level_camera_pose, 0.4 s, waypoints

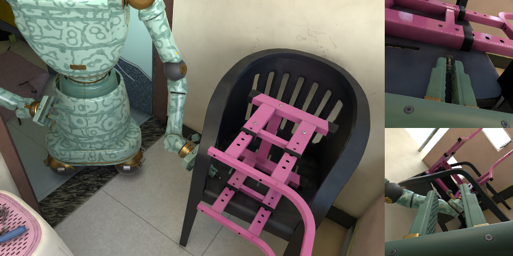R -397 797 902, 90 -26 -35, -20 47 -86, 30. L 178 955 794, 80 21 -56, -57 -1 -82, 9. Camera 1389, 7 67 74, 100 -10 0
R401699476590474465480547414030 L544739448580521444443499418009

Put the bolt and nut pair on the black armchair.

R401699476590474465480547414031 L544739448580521444443499418024
